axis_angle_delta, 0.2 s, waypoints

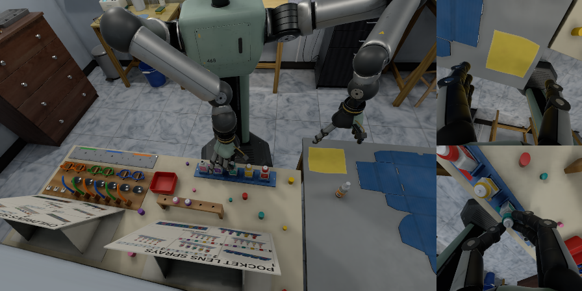R 471 -10 861, 0 0 -100, 70 -72 0, 10, tips 0 -15 145, 23 13 146, 0 13 146, -23 79 145. L 418 393 890, -1 0 -100, 4 -100 0, 126, tips 0 76 145, 23 -74 147, 0 -74 147, -23 -74 147. Base. Camera 916 24 1557, -60 -9 -79, 1 99 -12

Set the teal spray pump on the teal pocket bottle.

right position: -0.3 0.5 -0.2; rotation: -0.01 0.02 -1.00 23.5; gripper: 0.0; thumb: 0.0 0.7 -0.3; index: 0.0 -0.6 -0.2; middle: 0.0 -0.5 -0.2; ring: 0.0 0.0 0.0
left position: 0.0 0.0 0.0
base: 0.0 0.0 0.0
